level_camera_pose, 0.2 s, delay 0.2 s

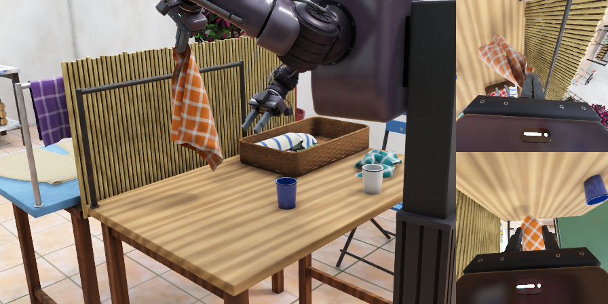R 51 408 1565, -58 61 -54, 68 0 -74, 41. L -135 134 1414, -28 82 50, -56 -56 61, 2. Camera 583, -2 29 96, 100 5 0
R513602641442561446568500426041 L466533604472582550444444561002

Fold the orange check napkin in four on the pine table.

L466533604472582550444444561000
